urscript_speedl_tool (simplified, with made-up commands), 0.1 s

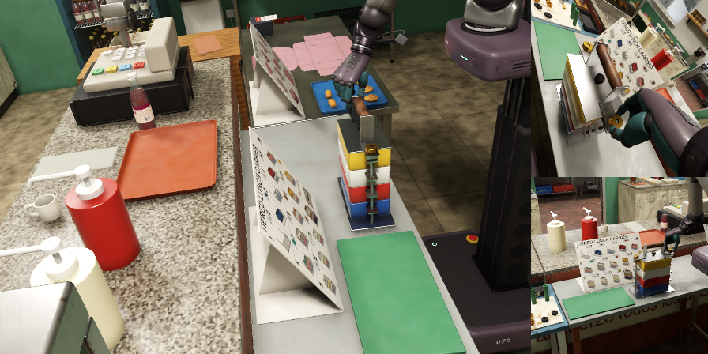R 159 623 1198, 0 100 0, -72 0 -70, 10, tips 16 29 124, 17 64 126, 6 44 64, -9 41 57, -21 40 52. Base. Camera 872, -7 56 82, 99 13 0

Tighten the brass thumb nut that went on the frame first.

speedl(in_tool([-0.003, 0.005, -0.004, 0.00, 0.04, 0.10]), a=5)
rq_move(255)
set_thumb([0.000, 0.000, 0.000])
set_index([0.000, 0.000, 0.000])
set_middle([0.000, 0.000, 0.000])
set_ring([0.000, 0.000, 0.000])
set_little([0.000, 0.000, 0.000])
set_base([0.000, 0.000, 0.00])
